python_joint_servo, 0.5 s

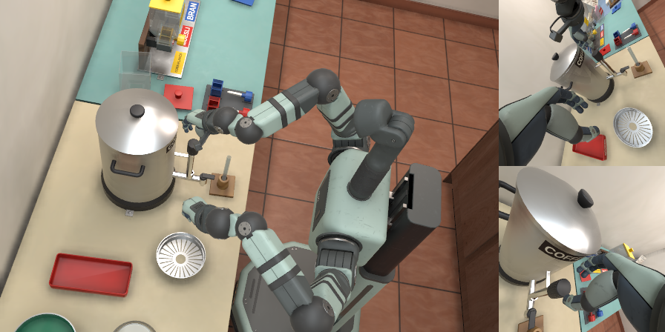R joints 153 -6 44 85 70 -34 22, 520 -83 308, 0 0 -100, 77 -64 0, 44, tips 13 11 104, 20 68 105, 5 68 105, -8 34 55. L joints 162 47 50 108 50 -38 -62, 447 186 341, 1 0 -100, -70 71 -1, 36, tips 13 -15 105, 20 -63 105, 5 -64 105, -9 -34 56. Torso joints 643. Base. Camera 392 804 1612, -3 -54 -84, -97 -19 15
right.servo_j([2.668, -0.112, 0.774, 1.487, 1.218, -0.602, 0.376])
right.gripper.move(0.044)
right.move_thumb(0.013, 0.011, 0.104)
right.move_index(0.020, 0.068, 0.105)
right.move_middle(0.005, 0.068, 0.105)
right.move_ring(-0.008, 0.034, 0.055)
left.servo_j([2.824, 0.829, 0.867, 1.884, 0.871, -0.656, -1.083])
left.gripper.move(0.036)
left.move_thumb(0.013, -0.015, 0.105)
left.move_index(0.020, -0.063, 0.105)
left.move_middle(0.005, -0.064, 0.105)
left.move_ring(-0.009, -0.034, 0.056)
torso.move(0.643)
base.move(0.000, 0.000, 0.000)

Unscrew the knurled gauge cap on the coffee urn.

right.servo_j([2.643, -0.093, 0.791, 1.548, 1.203, -0.549, 0.435])
right.gripper.move(0.035)
right.move_thumb(0.013, 0.019, 0.103)
right.move_index(0.020, 0.063, 0.105)
right.move_middle(0.005, 0.064, 0.105)
left.move_ring(-0.009, -0.034, 0.055)
